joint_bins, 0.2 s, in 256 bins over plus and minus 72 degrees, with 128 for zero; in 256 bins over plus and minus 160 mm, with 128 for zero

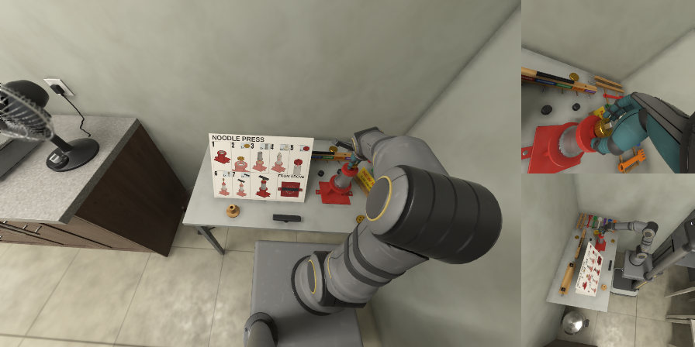R joints 0 2 -19 121 -33 27 51, 447 -167 226, -1 1 -100, 71 -70 -1, 37, tips 13 15 104, 18 64 106, 3 64 105. Torso joints 574. Base. Head 3 54. Camera 12 162 737, 59 3 -81, 5 -100 0

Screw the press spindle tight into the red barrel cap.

135 127 128 129 169 122 66 118 128 128 128 128 128 128 128 128 128 128 128 128 128 128 128
